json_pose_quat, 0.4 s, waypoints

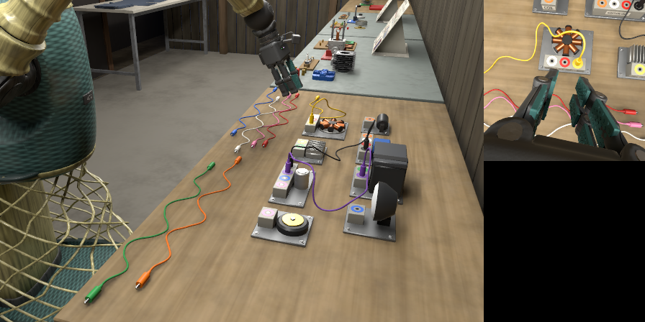R 785 139 132, 45 -4 -89, -36 -92 -14, 30. Base. Camera 755 -1140 501, -8 89 -44, 100 10 0
{"arm": {"position": [0.785, 0.139, 0.132], "rotation": [0.026, -0.953, 0.197, -0.231], "gripper": 0.030}, "base": [0.000, 0.000, 0.000]}

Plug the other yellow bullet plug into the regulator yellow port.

{"arm": {"position": [0.812, 0.227, 0.147], "rotation": [0.144, -0.908, 0.389, -0.059]}}
